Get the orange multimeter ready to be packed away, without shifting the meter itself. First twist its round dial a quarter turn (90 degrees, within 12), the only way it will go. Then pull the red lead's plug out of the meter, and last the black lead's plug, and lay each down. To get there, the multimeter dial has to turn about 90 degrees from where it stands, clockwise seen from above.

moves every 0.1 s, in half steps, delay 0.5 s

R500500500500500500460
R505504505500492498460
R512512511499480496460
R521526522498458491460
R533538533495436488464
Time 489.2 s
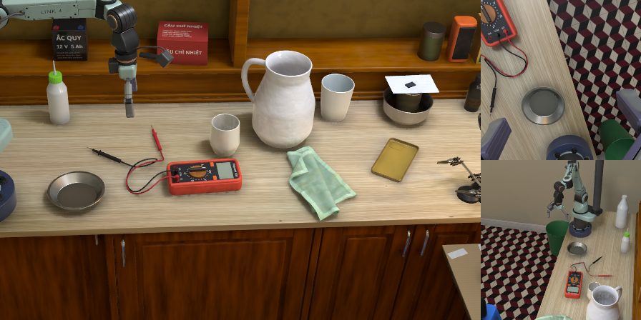C540 R452756594507600494503493400092e385704598

R543550543491418486500
R548556549488408483500
R550558549485402484500
R548560549481402483500
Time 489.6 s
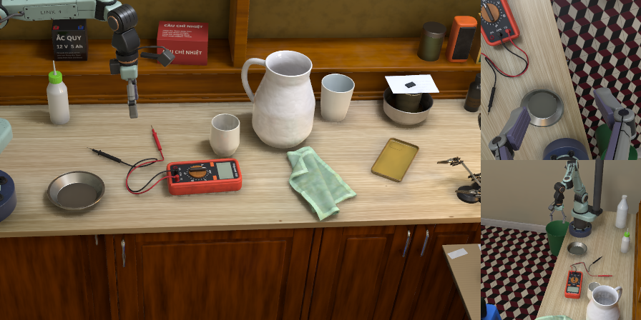C540 R454758595510599494514492401051e385704597

R548562549479402487500
R546562546476402488500
R545562544474402490500
R543562541471402491500
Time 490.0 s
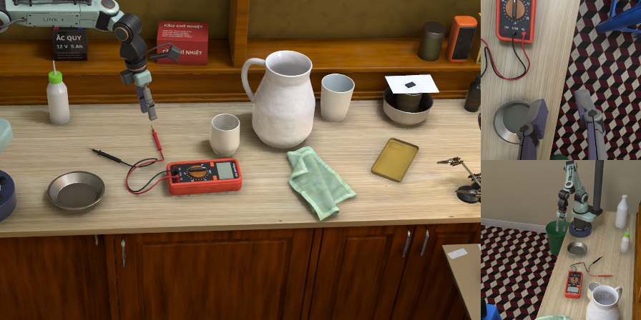C540 R462768603522597496562483423028e387705595

R540564540470402495500
R540564540467404498500
R538566538469404501500
R537566536468404503500
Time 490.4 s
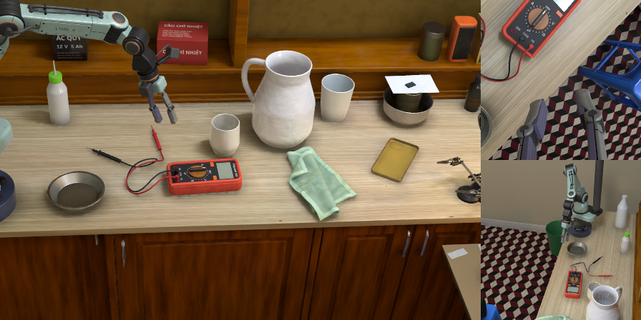C540 R469777611530595498590471468028e392708596

R533568533469402507500
R531568532470402511500
R528570529473402516500
R526572529476404521500
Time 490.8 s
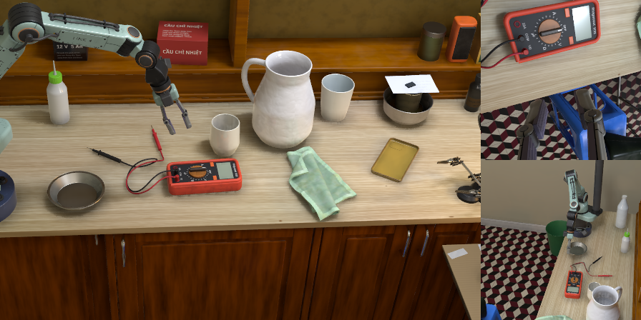C540 R478790619533594500587469538028e403715601

R522574526479406526500
R520574521484410531500
R515564516489426530500
R510552511493446527500
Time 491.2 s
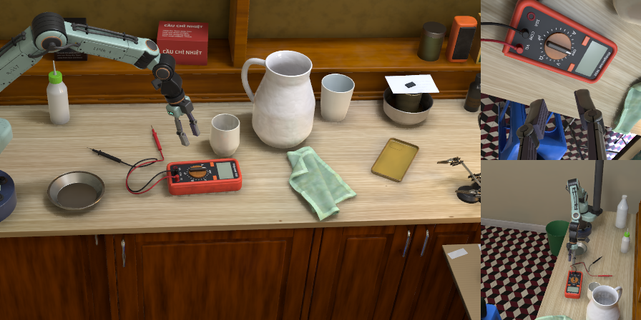C540 R483803625527596501550485585028e413724607

R504534507498470518500
R503516503500486510500
hold
R500500500
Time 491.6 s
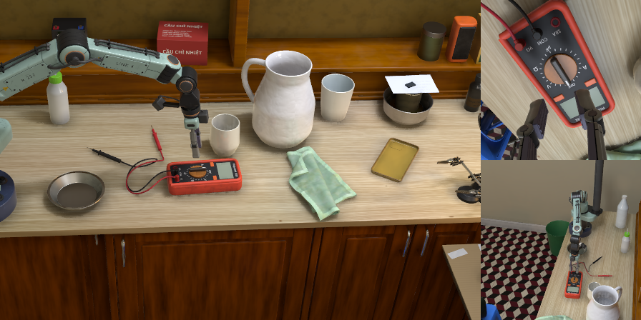C540 R487816629508600501498499600028e422740615

hold
hold
R500502500
R496512499
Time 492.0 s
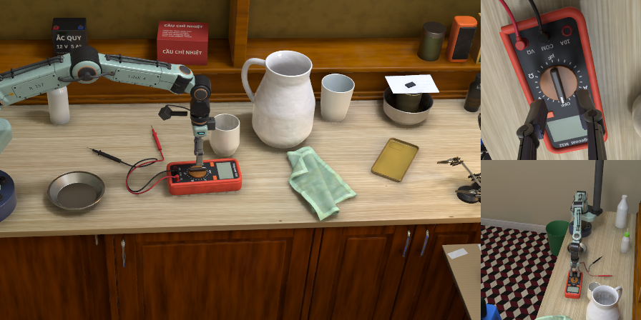C540 R488820630499600500484500599028e425749617

R493524496
R493532496
R497536497
R498534500
R500530500
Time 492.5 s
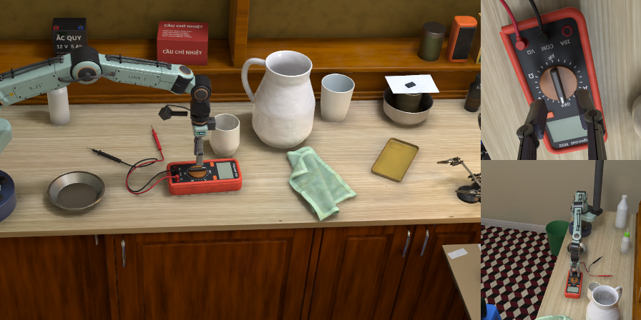C540 R488820630500600500485500599028e425748617

R500520500
hold
R500502500
hold
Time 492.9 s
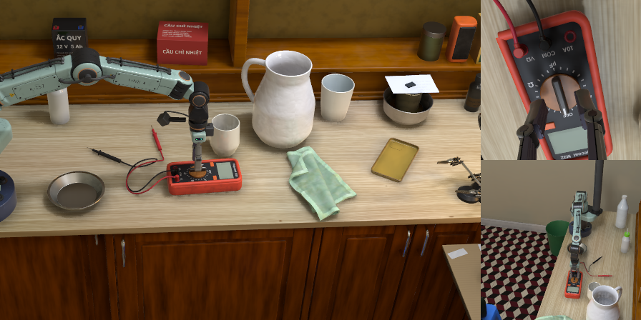C540 R487826630499600500485500599028e426750617

hold
R500500500500500500472
hold
hold
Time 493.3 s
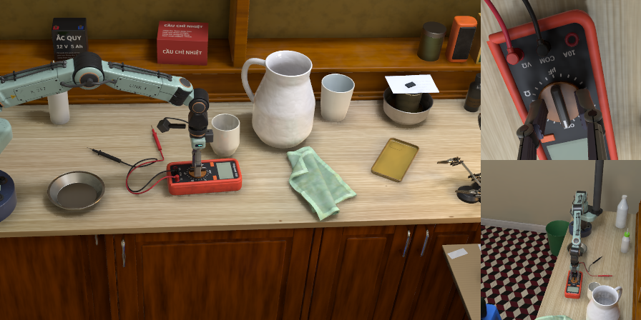C540 R487829630500600500485500599028e426752617

hold
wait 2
R500502502500512500500
R500502502500532500500
R500502502500560500500
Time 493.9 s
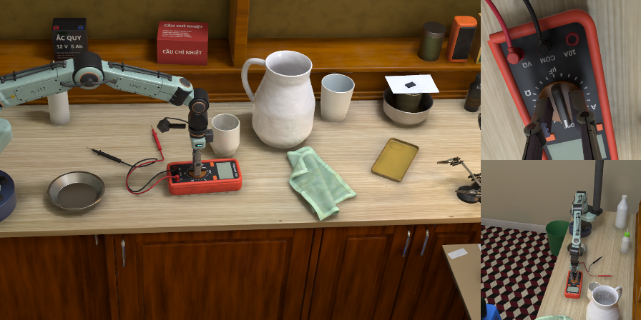C540 R487829629500600500485500599008e426752617

R500502500500588500500
R500502500500610500500
R500502500500626500500
R500502500500632500500
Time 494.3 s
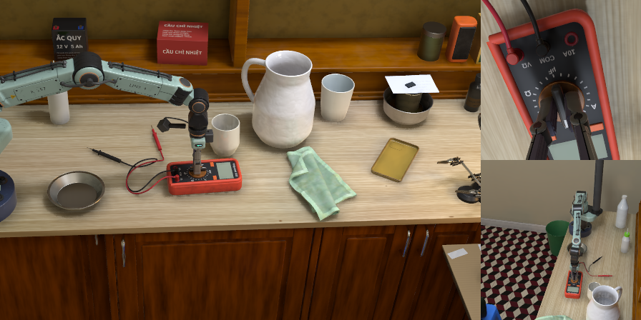C540 R487829629500600500492500600008e426752617

R499502498500632500500
R499502498500620500500
R499502498500598500500
R499502498500566500500
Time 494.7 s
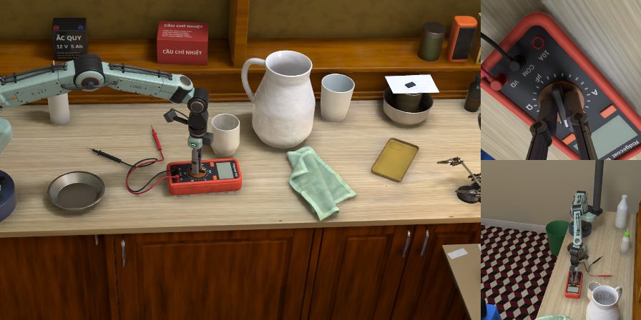C540 R487829630500600500542500591008e426753616

R499502498500534500500
hold
hold
hold
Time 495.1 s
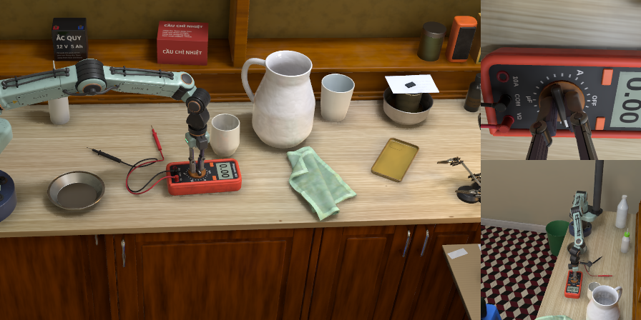C540 R487829630500600500596500529008e427756616

R500502500500498502512
hold
hold
hold
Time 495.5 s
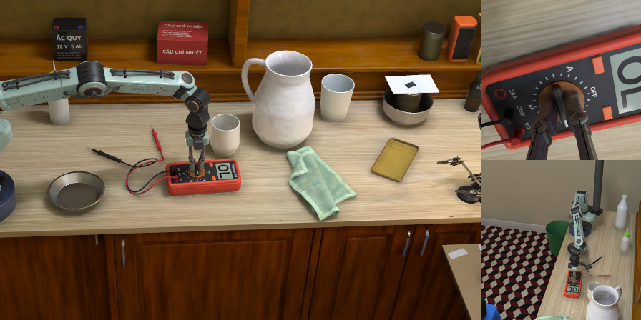C540 R487829630500600500599500513008e428757616

hold
hold
R500490498
R500472500
R499456498500482498500
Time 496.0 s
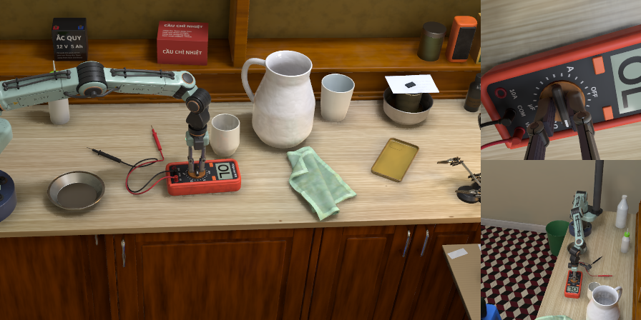C540 R487829630499600500599501514018e428757616

R495448497500450498500
R491456494500414500500
R487470493500390500500
R485486492500378500500
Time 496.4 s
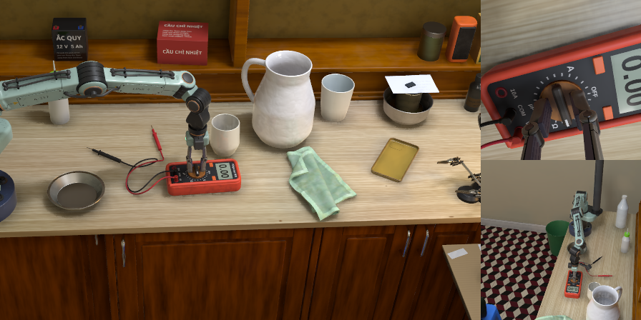C540 R487827630499600500599501514020e427756616

R486492490500372500500
R486496490498370500500
R486496490496370499500
R486498490496372499500
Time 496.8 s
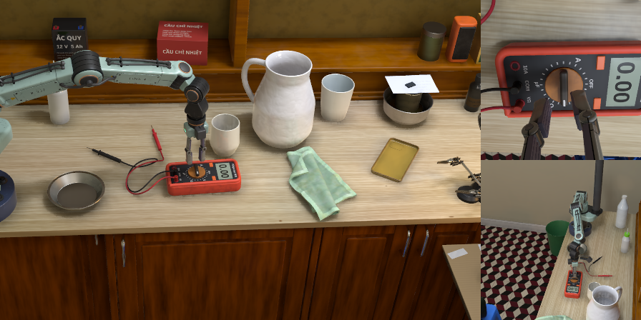C540 R485820629500600500584500555021e425747615

R486500490494372499500
R485502492492372498500
R485502492488372497500
R486504490484372496500
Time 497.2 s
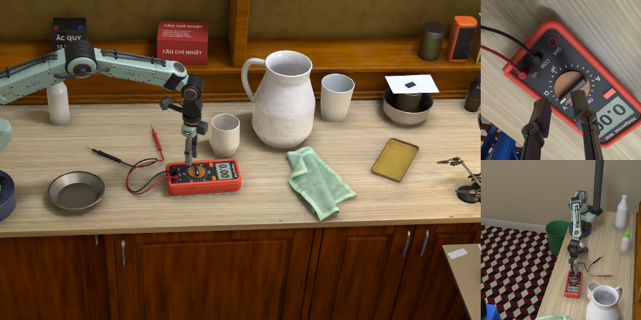C540 R483819627501600499529500596021e423742614

R486504490479372495500
R486506490473374493500e473476545
R488506491465376492500
R488508489455380491500
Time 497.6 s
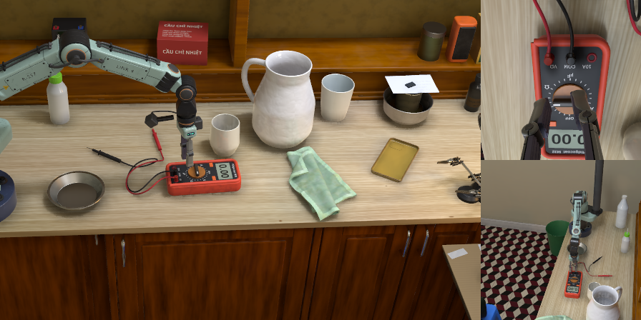C540 R480819625504600496443505582021e420736617

R488508491447384491500
R488508491438390491500
R490508491431398489500
R492506492435414488500
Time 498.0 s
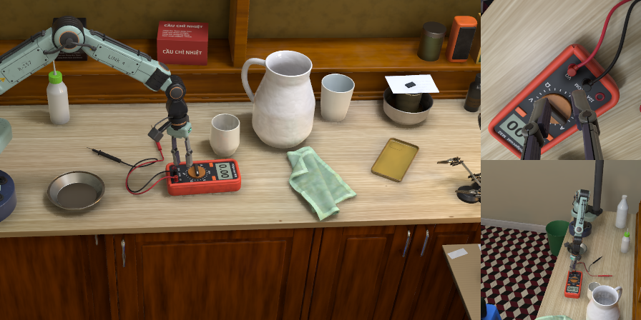C540 R478820624513599489405515526021e416733623

R493504494449434490500
R495502495466458494500
hold
hold
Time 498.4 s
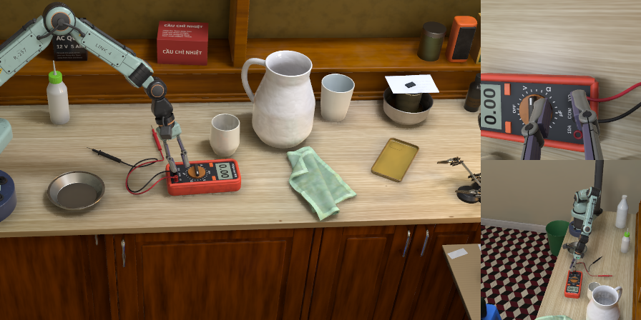C540 R476822622535589470418514445021e407732640

R500502502498500500500
hold
hold
hold
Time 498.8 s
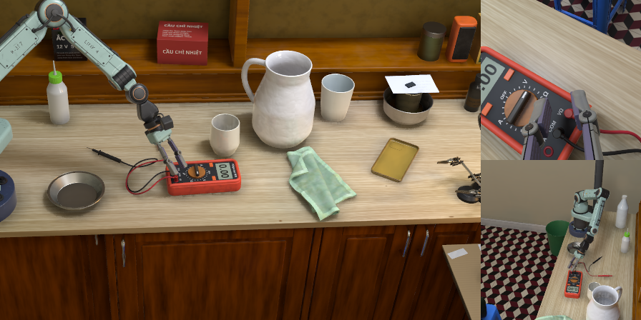C540 R475822621550578463440500420021e403735648

R500512498
R501524496
R501532494
R501534496500498500500
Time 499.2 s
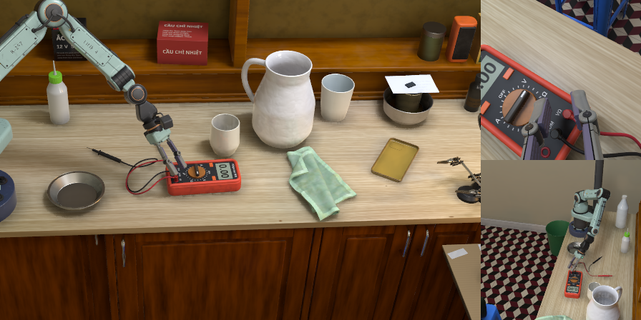C540 R474822621551577462440500420021e402735649

R500532498
R498528500
R498518500
hold
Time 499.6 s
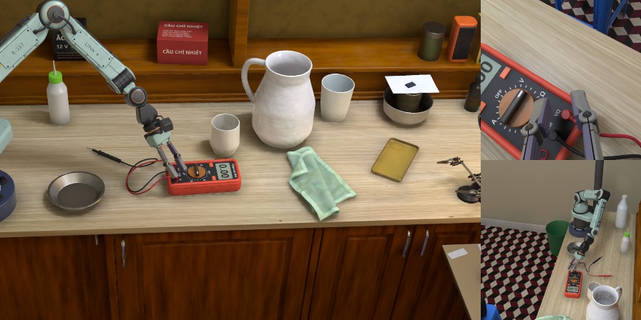C540 R475826621550578462440500420021e404737649

R500504500
hold
hold
R500504500501500502490
